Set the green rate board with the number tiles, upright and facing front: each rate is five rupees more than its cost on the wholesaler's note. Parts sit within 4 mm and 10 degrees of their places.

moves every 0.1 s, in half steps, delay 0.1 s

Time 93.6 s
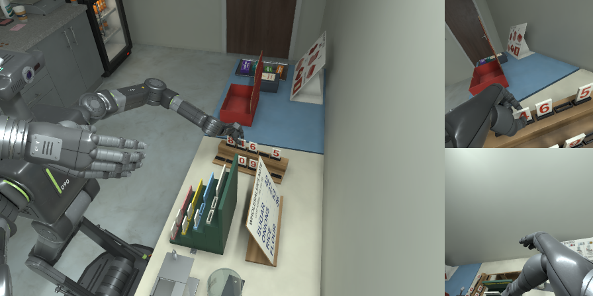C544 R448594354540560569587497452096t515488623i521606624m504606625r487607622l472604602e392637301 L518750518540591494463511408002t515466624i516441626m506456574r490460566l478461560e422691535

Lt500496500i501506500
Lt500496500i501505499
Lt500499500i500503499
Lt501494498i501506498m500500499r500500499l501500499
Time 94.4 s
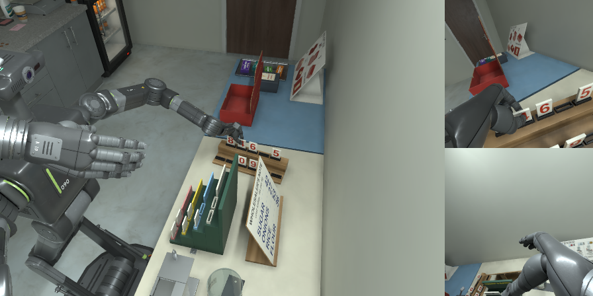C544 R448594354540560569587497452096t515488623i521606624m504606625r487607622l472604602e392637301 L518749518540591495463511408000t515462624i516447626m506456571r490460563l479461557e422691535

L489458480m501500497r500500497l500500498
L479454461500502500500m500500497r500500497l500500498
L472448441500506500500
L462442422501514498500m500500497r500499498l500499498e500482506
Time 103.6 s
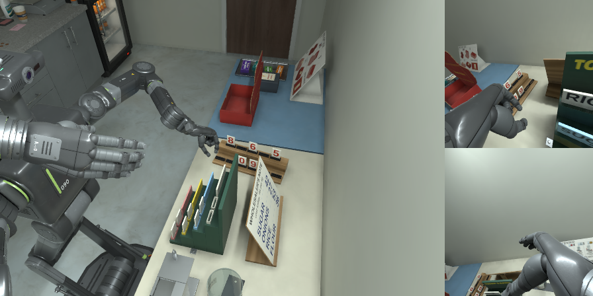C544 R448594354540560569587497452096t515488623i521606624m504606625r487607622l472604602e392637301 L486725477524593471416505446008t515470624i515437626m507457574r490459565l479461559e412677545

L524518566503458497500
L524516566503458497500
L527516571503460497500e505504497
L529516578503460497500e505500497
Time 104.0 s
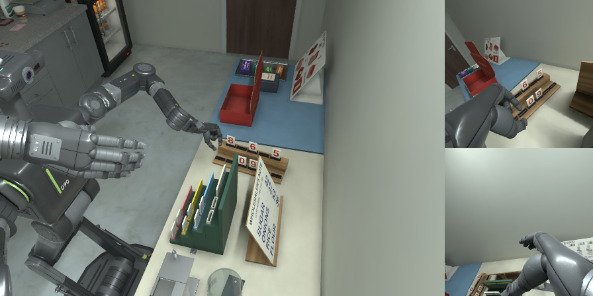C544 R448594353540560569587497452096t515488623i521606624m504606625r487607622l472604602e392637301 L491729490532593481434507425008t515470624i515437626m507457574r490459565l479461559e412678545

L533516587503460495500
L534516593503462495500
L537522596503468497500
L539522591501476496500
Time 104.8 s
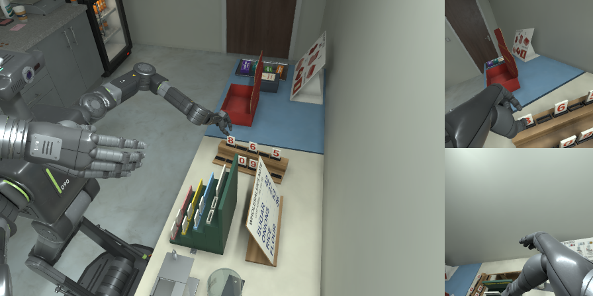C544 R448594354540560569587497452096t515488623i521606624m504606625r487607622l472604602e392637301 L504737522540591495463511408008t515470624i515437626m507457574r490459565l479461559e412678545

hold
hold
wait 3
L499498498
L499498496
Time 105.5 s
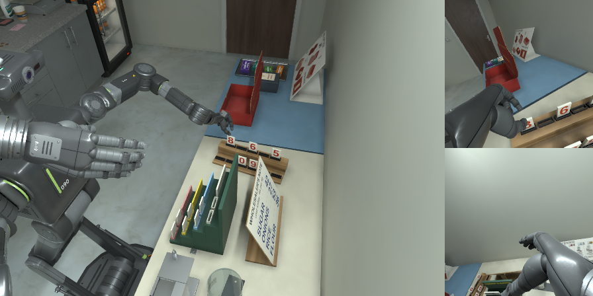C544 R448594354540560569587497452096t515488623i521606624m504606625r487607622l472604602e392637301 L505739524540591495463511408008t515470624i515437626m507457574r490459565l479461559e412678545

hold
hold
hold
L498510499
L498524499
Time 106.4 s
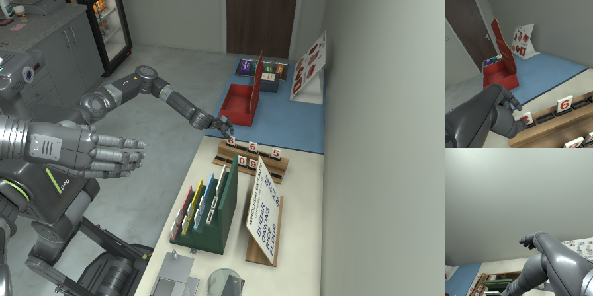C544 R448594354540560569587497452096t515488623i521606624m504606625r487607622l472604602e392637301 L505746524540591495463511408008t515470624i515437626m507457574r490459565l479461559e413681544

L499516498t500495500i500506500
L499508498t500495500i501506500
Lt500495500i501506500
Lt500495500i501506500
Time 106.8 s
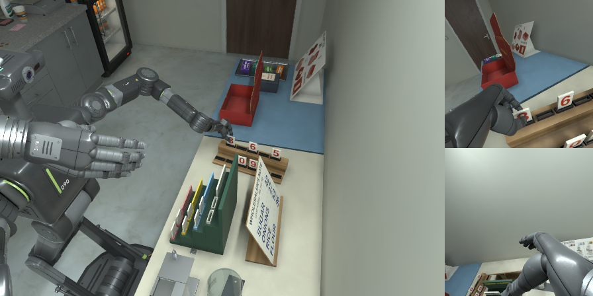C544 R448594354540560569587497452096t515488623i521606624m504606625r487607622l472604602e392637301 L505750524540591495463511408001t515465624i516443626m507457574r490459565l479461559e414683543

Lt500495500i501506499
Lt500499500i500504499
Lt501495498i501506498
Lt501492497i501509497m500500497r500500497l501500497
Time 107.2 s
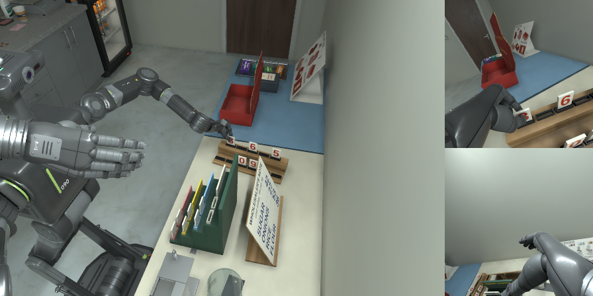C544 R448594354540560569587497452096t515488623i521606624m504606625r487607622l472604602e392637301 L505750524540591495463511408000t515463625i516446626m507457574r490459565l479461559e414683543

hold
L498490499m500500497r500500497
L498476499m500500497r500500497l500500498
L496460491m500500497l500500498
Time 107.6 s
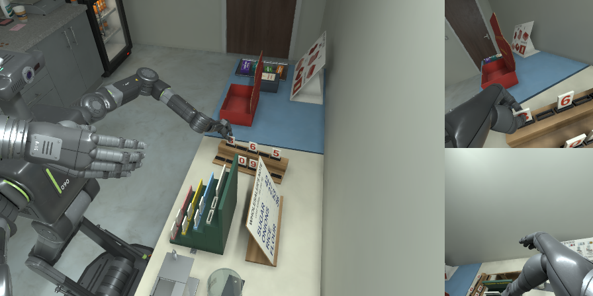C544 R448594354540560569587497452096t515488623i521606624m504606625r487607622l472604602e392637301 L505749524540591495463511408000t515462624i516447626m507457570r490459562l479461557e413683543

L495450478m500500497r500500497l500500498
L490440458500502500500m500500497l500499498
L483434438502508501500
L475432419500516500500m500499498r500499498l500499498
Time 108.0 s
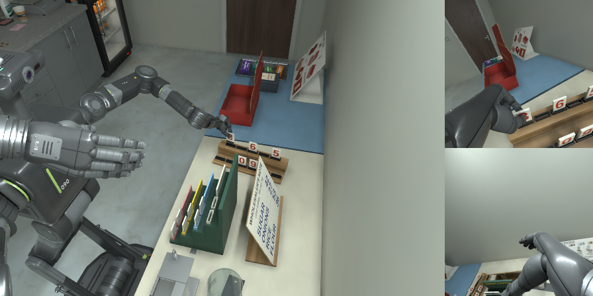C544 R448594354540560569587497452096t515488623i521606624m504606625r487607622l472604602e392637301 L504740519540591494463511408000t515462624i516447626m507456566r490460559l479460554e413681544

L470434410500524500500
L466438407500530500500
L467444405500536500500e501486502
L470452408498540501500e501484502
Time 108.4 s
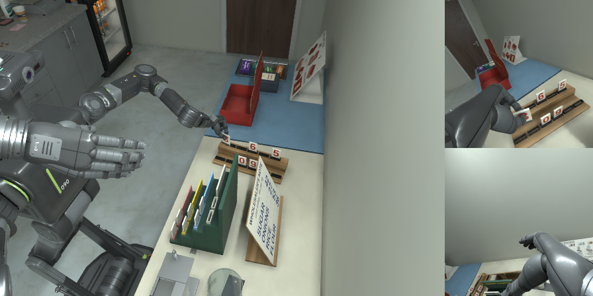C544 R448594354540560569587497452096t515488623i521606624m504606625r487607622l472604602e392637301 L499727502539591488448511415000t515462624i516447626m507455565r490459558l478459552e414679544

L473458412498540501500
L474464419498540501500
L475468419498540499500
L477470420500542500500
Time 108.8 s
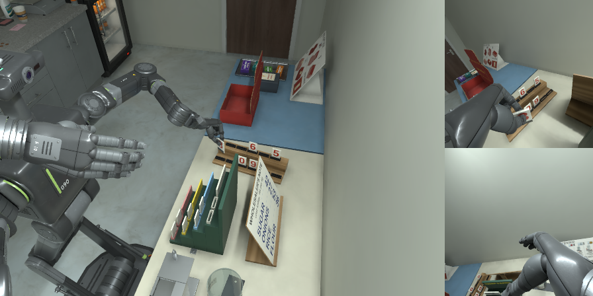C544 R448594353540560569587497452096t515488623i521606624m504606625r487607622l472604602e392637301 L493720485534591478428510432000t515462624i516447626m507455565r490459557l478459552e414677544

L479470420500542500500
L479472420500540500500
L480472418498540499500
L480474416498540499500
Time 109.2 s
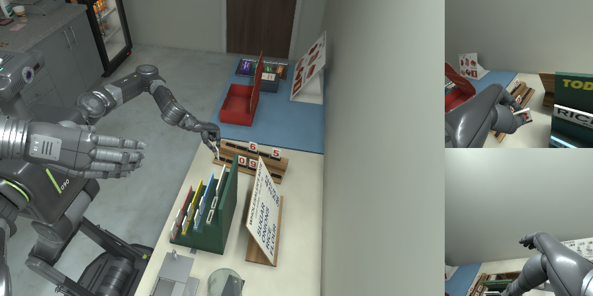C544 R448594353540560569587497452096t515488623i521606624m504606625r487607622l472604602e392637301 L489714467526591469410510457000t515462624i516447626m507455565r490459557l478459552e418679542

L481474413498540499500
L483476407500540500500e543520468
L484476401500540500500
L484476395500540500500
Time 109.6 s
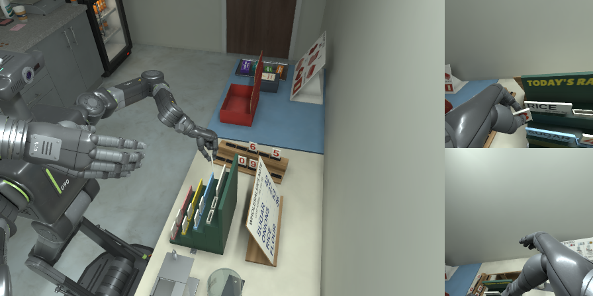C544 R448594353540560569587497452096t515488623i521606624m504606625r487607622l472604602e392637301 L486710452518591463403510479000t515462624i516447626m507455565r490459557l478459552e423682538

L485478389500538500500
L489482383500534500500
L494486381500530500500
L496492381500526500500e565522409
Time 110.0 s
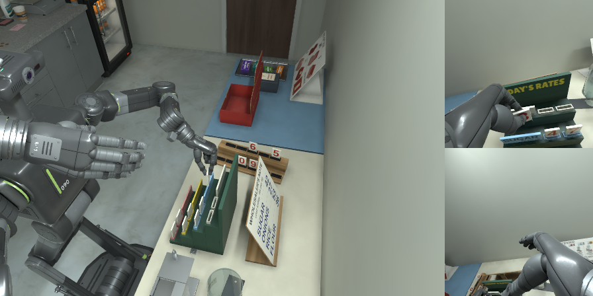C544 R448594353540560569587497451096t515488623i521606624m504606625r487607622l472604602e392637301 L483707430508592461401510503000t515462624i516447626m507455565r490459557l478459552e435688526

L499498386500520500500e557516407
L501504399498512499500e545516413
L505510417498506499500e534516424
L506514437
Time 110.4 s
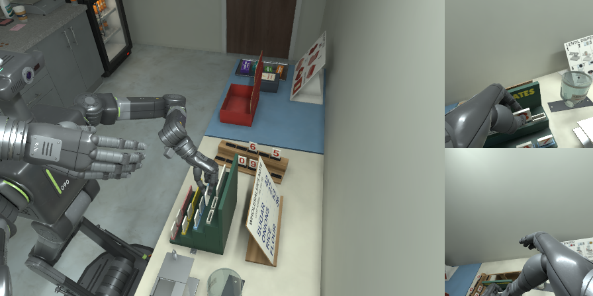C544 R448594353540560569587497452096t515488623i521606624m504606625r487607622l472604602e392637301 L483707409503592460402510515000t515462624i516447626m507455565r490459557l478459552e446692508

L504516460
L502512478
hold
hold
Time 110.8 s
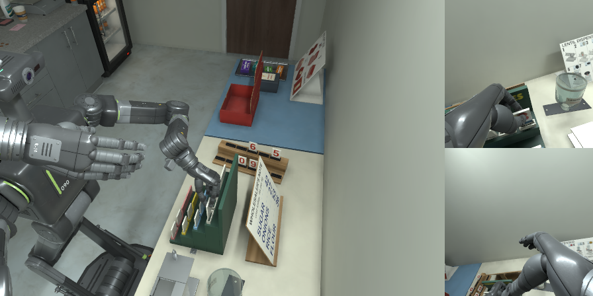C544 R448594353540560569587497452096t515488623i521606624m504606625r487607622l472604602e392637301 L485710401503592460402510515000t515462624i516447626m507455565r490459557l478459552e450694500

L499498502
hold
L498500501501500498500
L498502501499502496500
L498506501497504495500
L499508502
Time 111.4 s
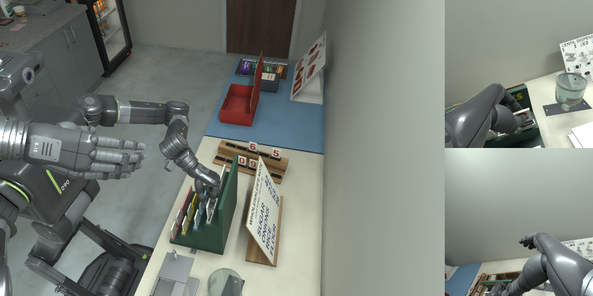C544 R448594353540560569587497452096t515488623i521606624m504606625r487607622l472604602e392637301 L485710401504591460402511516000t515462624i516447626m507455565r490459557l478459552e449695500

L499510502
L499510502501500498500
L498510501
L498510501
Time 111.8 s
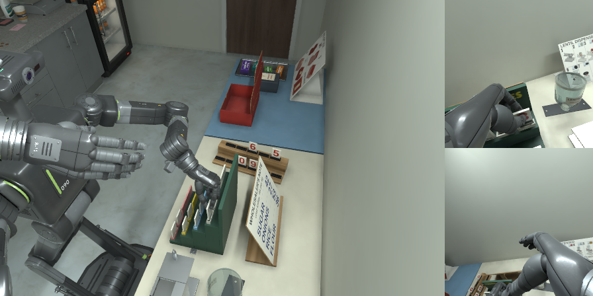C544 R448594353540560569587497452096t515488623i521606624m504606625r487607622l472604602e392637301 L485713401505591459402513517000t515462624i516447626m507455565r490459557l478459552e448696501

L498510501
L499510502
L499510502
L498510501
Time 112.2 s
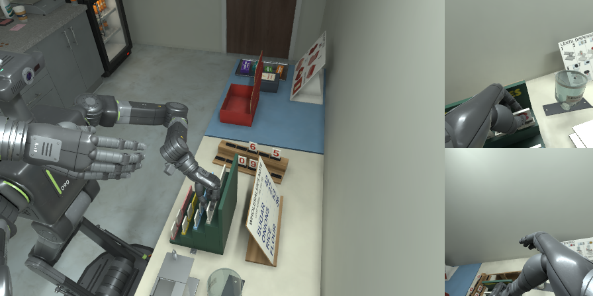C544 R448594353540560569587497452096t515488623i521606624m504606625r487607622l472604602e392637301 L485715401505591459402513517000t515462624i516447626m507455565r490459557l478459552e448697501

L498510501
L498506501
hold
L498498501
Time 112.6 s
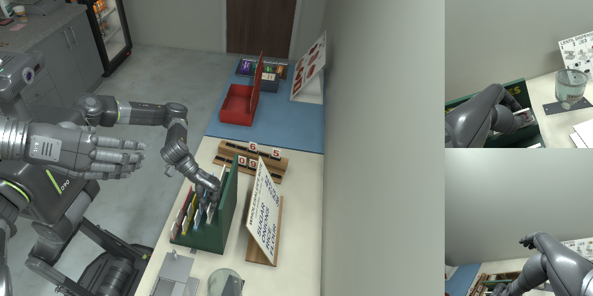C544 R448594353540560569587497452096t515488623i521606624m504606625r487607622l472604602e392637301 L485717401505591459402513517000t515462624i516447626m507455565r490459557l478459552e447698501

hold
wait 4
Lt500495499i501505499r500499500
Lt500499500i500501500r500499500
Lt500501500i500499500r500501500
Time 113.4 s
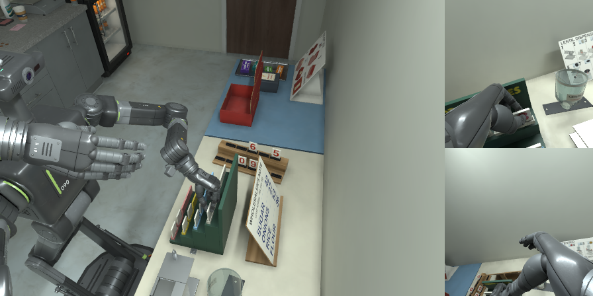C544 R448594353540560569587497452096t515488623i521606624m504606625r487607622l472604602e392637301 L485717401505591459402513517000t515462624i516447626m507455565r490459557l478459552e447698501

Lt500502500i500499500r500501500
Lt500502500i500498500
Lt500502499i499495500
Lt500506499i498487500m500501503r500500502l500500502
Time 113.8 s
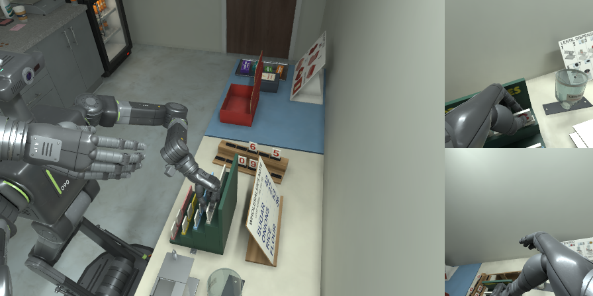C544 R448594353540560569587497452096t515488623i521606624m504606625r487607622l472604602e392637301 L485717401505591459402513517000t515466625i517448626m507455565r490459558l478459552e447698501

Lt500508499i498483499m500501505r500502503l500501504
Lt500504500i498488499m500500506r500501506l500501503
Lt500500501i500498499m500500502
L498492501m499500502l500500502
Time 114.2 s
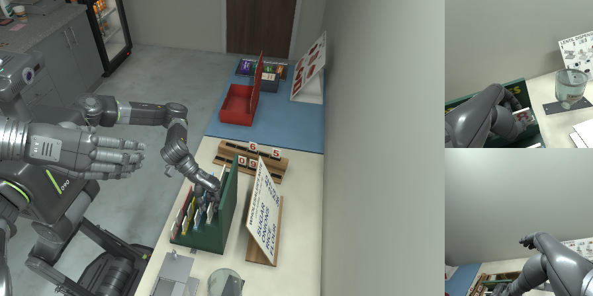C544 R448594353540560569587497452096t515488623i521606624m504606625r487607622l472604602e392637301 L485717401505591459402513517012t515472624i515433625m507456570r490461561l478460555e447698501

L498478501t500498500m499500502r500500502
L498458506i500502500m500500503r500500502
L499442520l501500502
L504430540500496500500m500500502l501501502
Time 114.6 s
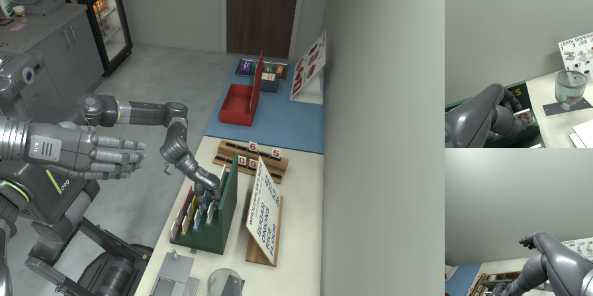C544 R448594353540560569587497452096t515488623i521606624m504606625r487607622l472604602e392637301 L485713401505591459402513517009t515470624i515436625m506456572r490460565l478460557e448697501

L514422559498492501500l500500501
L527418573496486501500l500500501
L542428583496478501500
L558444587496472501500e487466544
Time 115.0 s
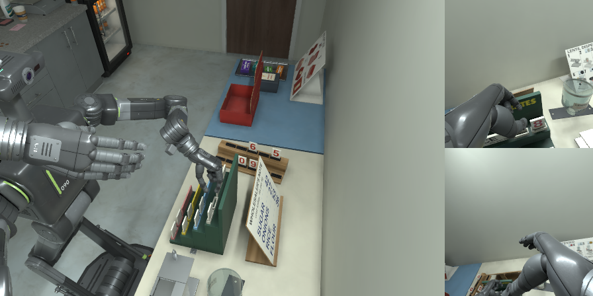C544 R448594353540560569587497452096t515488623i521606624m504606625r487607622l472604602e392637301 L487699411507590458402513512008t515470624i515436625m506457574r490460566l478461559e448690507

L571464586493466502500e486472538
L576480582493462502500
L579492576495460503500
L577500570495460503500
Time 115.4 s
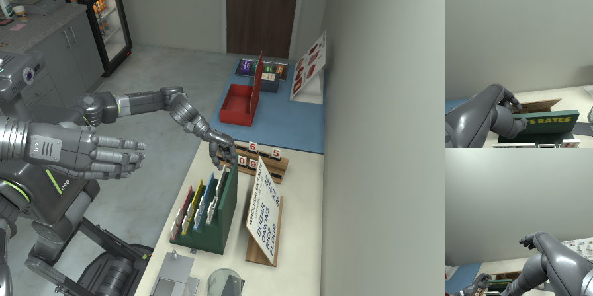C544 R448594353540560569587497452096t515488623i521606624m504606625r487607622l472604602e392637301 L503691429516589457401511487008t515470624i515436625m506457574r490460566l479461559e445685515

L577510563495460503500
L572518558497458503500
L567522559499458502500
L563528560499458502500
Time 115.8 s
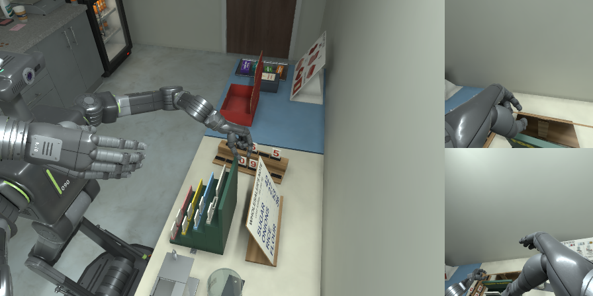C544 R448594353540560569587497452096t515488623i521606624m504606625r487607622l472604602e392637301 L516693440523588459407508464008t515470624i515436625m506457574r490460566l479461559e445685514

L560532563499460502500
L555536566501460504500e505502489
L550538571503458503500e504500491
L548542577503458503500
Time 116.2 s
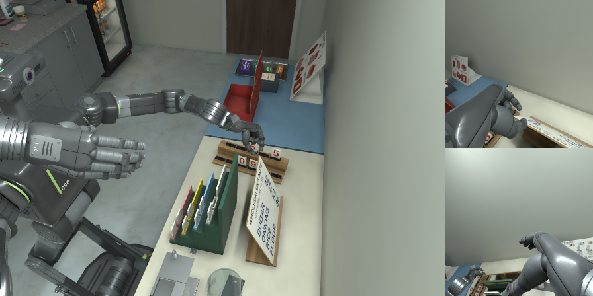C544 R448594353540560569587497452096t515488623i521606624m504606625r487607622l472604602e392637301 L529700453531589466420506441008t515470624i515436625m506457574r490460566l479461559e446687512

L547546580505460503500
L546550584506460502500
L546552586508462502500
L545558590508464500500
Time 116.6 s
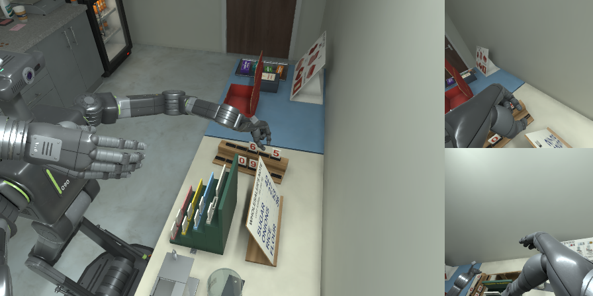C544 R448594353540560569587497452096t515488623i521606624m504606625r487607622l472604602e392637301 L539709469537590478439506421008t515470624i515436625m506457574r490460566l479461559e447688510

L543560590508468500500
L542564585506474500500e507508481
L541568583504480499500e507508481
L539570574504486499500e508508475
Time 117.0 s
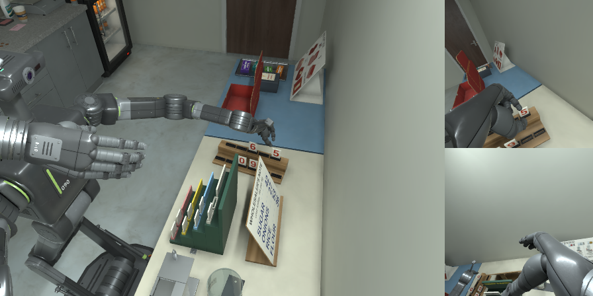C544 R448594353540560569587497452096t515488623i521606624m504606625r487607622l472604602e392637301 L549723488539592491458509410008t515470624i515436625m506457574r490460566l479461560e449690505

L532566560502490499500
L525558540
L516544525
L510528511
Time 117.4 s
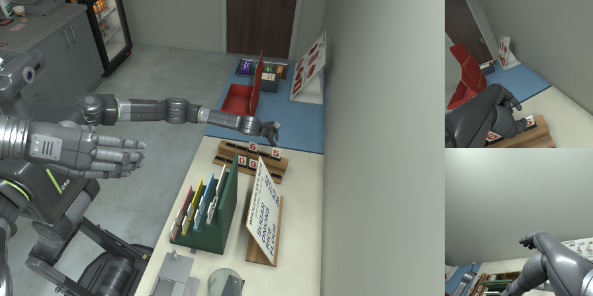C544 R448594353540560569587497452096t515488623i521606624m504606625r487607622l472604602e392637301 L555734499540592495464511407008t515470624i515436625m506457574r490460566l479461560e450692501

L505512505
hold
hold
hold
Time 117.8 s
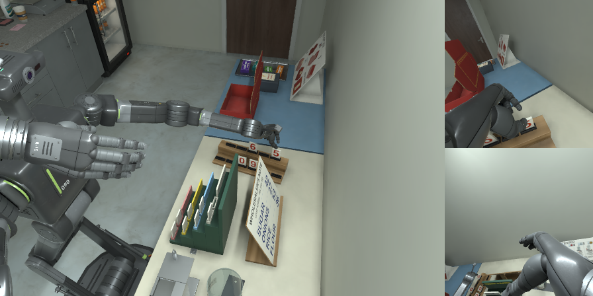C544 R448594353540560569587497452096t515488623i521606624m504606625r487607622l472604602e392637301 L556739501540591495464511407008t515470624i515436625m506457574r490460566l479461560e450693499

L498508499
L498522501502500501500
L496538501
L498540501
L496538499
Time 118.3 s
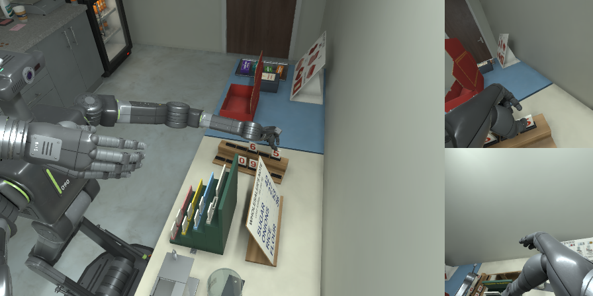C544 R448594353540560569587497452096t515488623i521606624m504606625r487607622l472604602e392637301 L556743501540592496464511408008t515470624i515436625m506457574r490460566l479461560e450694498

L498528499t500498500i500502500
L498516499t500496500i500505500
L498506499t500496500
Lt500496500i501505500
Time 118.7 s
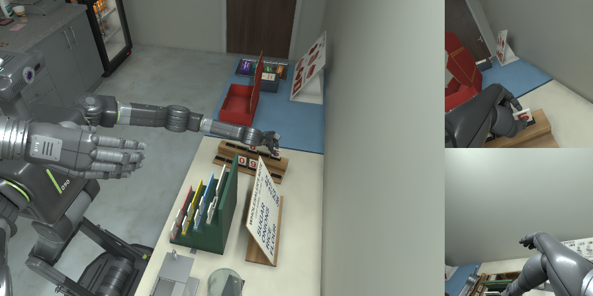C544 R448594353540560569587497452096t515488623i521606624m504606625r487607622l472604602e392637301 L556749501540592496464512408005t515468624i515438625m506457574r490460566l479461560e450696495

Lt500496500i501505500
L498498499t500496500i501505500
Lt500496500i500505500
Lt500498500i500504500
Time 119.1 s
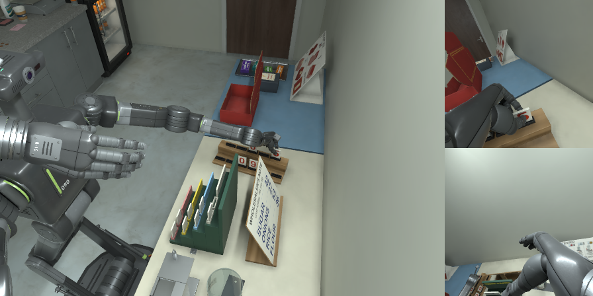C544 R448594353540560569587497452096t515488623i521606624m504606625r487607622l472604602e392637301 L556750501540592496464512408000t515463624i516444626m506457574r490460566l479461560e450696495

Lt500497499i500504498m500500499
Lt500494498i501507497m500500497r500500497l500500497
Ll501500497
Lt500491498i501508498m500500497r500500497
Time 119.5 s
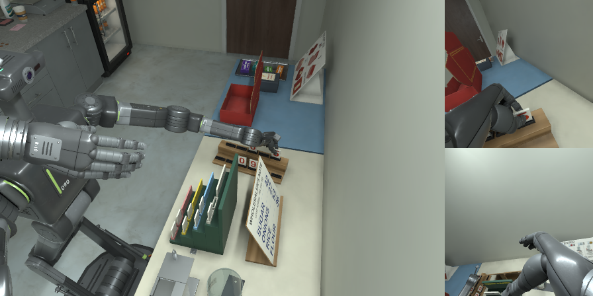C544 R448594353540560569587497452096t515488623i521606624m504606625r487607622l472604602e392637301 L556750501540592496464512408000t515462624i516446626m506456573r490460565l478461559e450696495

L496496501t501492498m500500497r500500497l501499498
Lm500500497l500500498
Li502509497m500500497r500500497l500500498
Lm500500497r500499498l500500498
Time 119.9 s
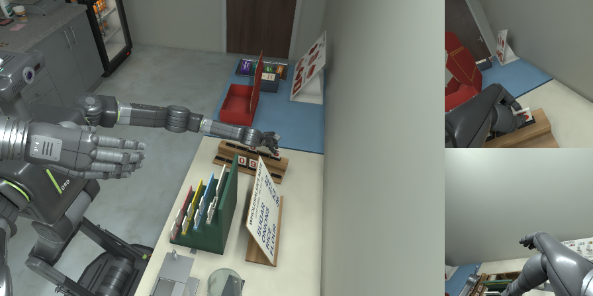C544 R448594353540560569587497452096t515488623i521606624m504606625r487607622l472604602e392637301 L556750501540592496464512408000t515461625i516446626m506456569r491460561l479460555e450696495

hold
Li501508497m500499497r499499499l500499498
L498490499
L498476499r499499499l500499499
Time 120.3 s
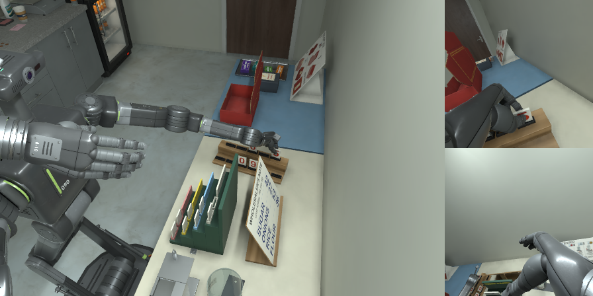C544 R448594353540560569587497452096t515488623i521606624m504606625r487607622l472604602e392637301 L556750501540592496464512407000t515462625i517446626m506456566r490459559l479460553e450696495

L492462498
L482456491
L461452482500504500500
L442446468500506500500e472494569
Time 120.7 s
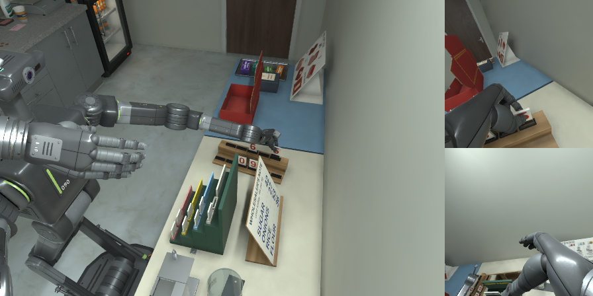C544 R448594353540560569587497452096t515488623i521606624m504606625r487607622l472604602e392637301 L555744500540591496464512407000t515462625i517446626m506455564r490459558l478459552e449695499

L428440461498512499500
L417434454498518501500
L412432450497526503500
L410432448497534505500
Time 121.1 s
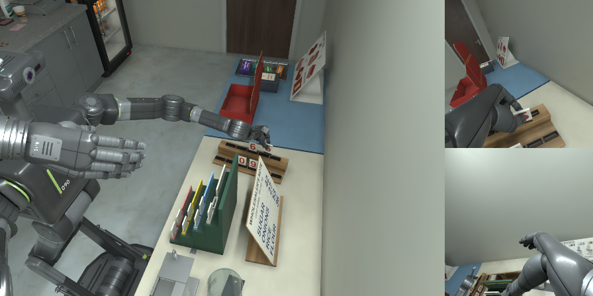C544 R448594353540560569587497452096t515488623i521606624m504606625r487607622l472604602e392637301 L543733493540591492457511410000t515462625i517446626m506455564r490459558l478459552e443694513

L414436449497538505500
L417438452497540503500
L423440453497542503500
L427442454495542503500e465464549
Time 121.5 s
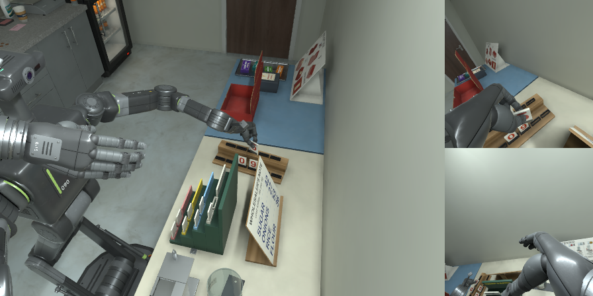C544 R448594353540560569587497452096t515488623i521606624m504606625r487607622l472604602e392637301 L526721483535592482438509422000t515462625i517446626m506455564r490459558l478459552e435690525

L432444453495542503500
L435446454496542501500
L438446451498542501500
L441446450498542499500
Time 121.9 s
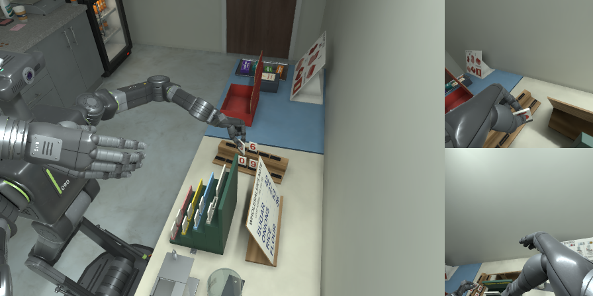C544 R448594353540560569587497452096t515488623i521606624m504606625r487607622l472604602e392637301 L513711474528592472419507442000t515462625i517446626m506455564r490459558l478459552e429684533

L444446444498542499500
L450446439499542498500
L455452428499542498500
L459456417499542498500
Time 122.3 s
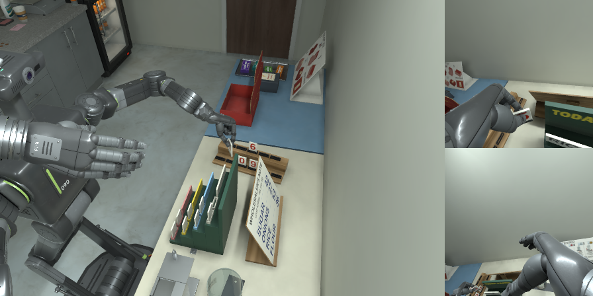C544 R448594353540560569587497452096t515488623i521606624m504606625r487607622l472604602e392637301 L502701463520591464406507466000t515462625i517446626m506455564r490459558l478459552e426680536

L465468404501542498500
L468480393501540498500e546510456
L470494385501538498500
L470504383501534496500
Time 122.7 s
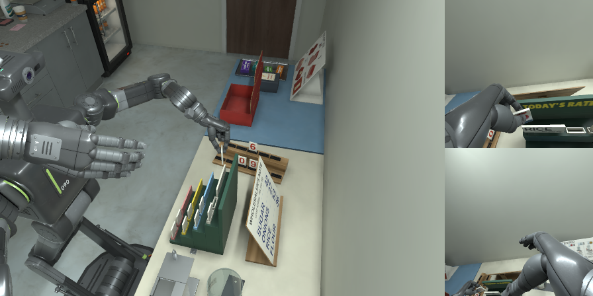C544 R448594353540560569587497452096t515488623i521606624m504606625r487607622l472604602e392637301 L494695443510591460400509496000t515462625i517446626m506455564r490459558l478459552e435682527

L471520387501528496500
L474532394501520498500
L479546414501514498500
L486552441
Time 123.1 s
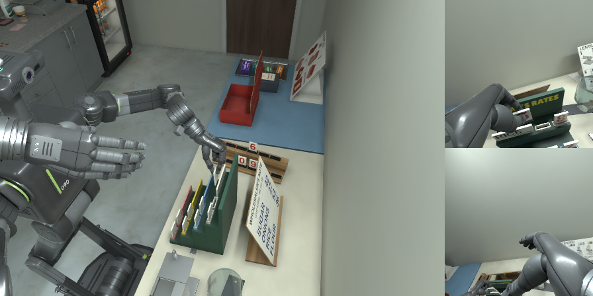C544 R448594353540560569587497452096t515488623i521606624m504606625r487607622l472604602e392637301 L490698424504592460401510512000t515462625i517446626m506455564r490459558l478459552e443687517

L493550469
L497542489
L500528500
L499514502
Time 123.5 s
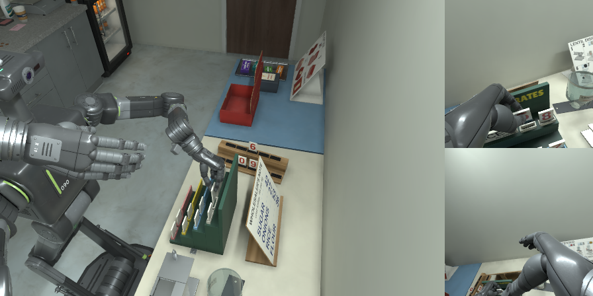C544 R448594353540560569587497452096t515488623i521606624m504606625r487607622l472604602e392637301 L488708415504592460402511515000t515462625i517446626m506455564r490459558l478459552e444692512

hold
hold
hold
hold
